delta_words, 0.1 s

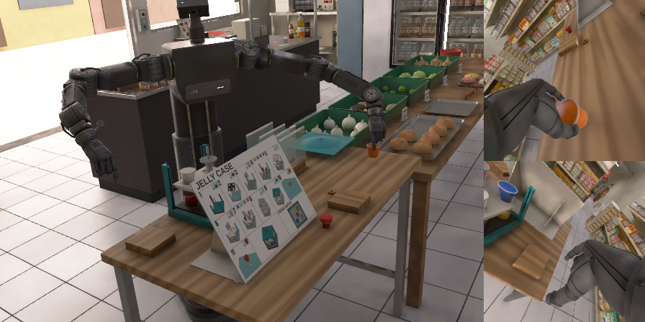R -444 535 1295, 0 100 0, 76 0 -65, 47, tips 13 -2 104, 13 80 105, 5 36 62, -8 34 55, -18 33 50. L 476 685 1783, 0 100 0, 11 0 99, 30, tips 13 -10 104, 13 -68 105, 5 -38 53, -8 -35 47, -18 -35 43. Base. Camera 763, -3 37 93, 100 8 0

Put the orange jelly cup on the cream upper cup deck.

R right 0 tipaway 0t500500500i501500500m500500500r500500499l500500500 L left 20 up 57 near 11 cw 1 close 15t500491499i501509499m500500500r500501501l500500500 B500500500
